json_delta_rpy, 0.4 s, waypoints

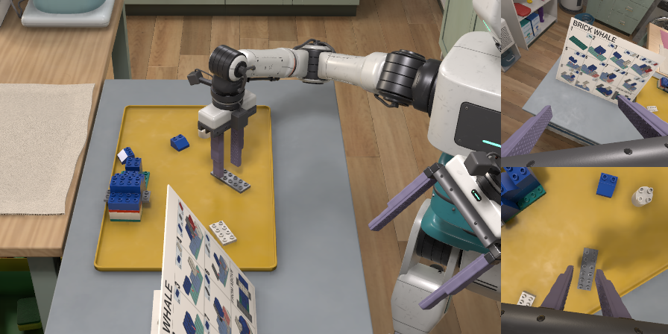R 182 -566 50, 1 -1 -100, -97 23 -1, 43. L 540 -53 323, 38 -53 -76, -51 -81 30, 128. Base. Camera 1401 172 1185, -68 -38 -62, -49 87 1

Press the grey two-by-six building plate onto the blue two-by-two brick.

{"right": {"position": {"x": -5.0, "y": 4.5, "z": -2.5}, "rotation": {"roll": 0.4, "pitch": 0.7, "yaw": -1.2}}, "left": {"position": {"x": 0.6, "y": -0.1, "z": -0.1}}, "base": {"forward": 0.1, "left": 0.0, "turn_left": 0.0}}
